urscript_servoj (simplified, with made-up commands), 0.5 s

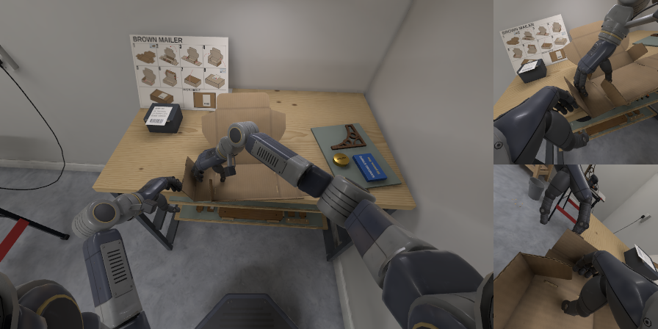R joints -3 56 -59 51 72 -62 -48, 518 124 867, 0 1 -100, 6 100 1, 61, tips 15 8 124, 21 83 126, 4 84 125, -12 84 122, -27 87 109. L joints 24 -5 3 113 41 -76 -20, 425 213 894, 13 -42 -90, -99 2 -16, 52, tips 15 -13 125, 21 -80 125, 4 -81 126, -12 -82 122, -28 -84 109. Torso joints 619. Base. Head 0 52. Camera 104 0 1474, 62 0 -79, 0 -100 0
right: servoj([-0.0527, 0.9799, -1.0337, 0.8974, 1.2626, -1.0800, -0.8408])
right: rq_move(94)
right: set_thumb([0.015, 0.008, 0.124])
right: set_index([0.021, 0.083, 0.126])
right: set_middle([0.004, 0.084, 0.125])
right: set_ring([-0.012, 0.084, 0.122])
right: set_little([-0.027, 0.087, 0.109])
left: servoj([0.4161, -0.0882, 0.0537, 1.9778, 0.7086, -1.3185, -0.3531])
left: rq_move(117)
left: set_thumb([0.015, -0.013, 0.125])
left: set_index([0.021, -0.080, 0.125])
left: set_middle([0.004, -0.081, 0.126])
left: set_ring([-0.012, -0.082, 0.122])
left: set_little([-0.028, -0.084, 0.109])
set_torso([0.619])
set_base([0.000, 0.000, 0.0000])
set_head([-0.0004, 0.9063])

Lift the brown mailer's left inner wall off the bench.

right: servoj([-0.0132, 0.9821, -1.0582, 0.9576, 1.2659, -1.0823, -0.7967])
right: rq_move(75)
right: set_thumb([0.014, 0.008, 0.125])
right: set_index([0.021, 0.091, 0.125])
right: set_middle([0.004, 0.091, 0.125])
right: set_ring([-0.012, 0.088, 0.122])
right: set_little([-0.027, 0.090, 0.109])
left: servoj([0.4696, 0.0819, 0.1246, 1.9459, 0.7554, -1.5677, -0.4721])
left: rq_move(115)
left: set_thumb([0.016, -0.013, 0.125])
left: set_index([0.021, -0.082, 0.125])
left: set_middle([0.004, -0.081, 0.125])
set_torso([0.618])
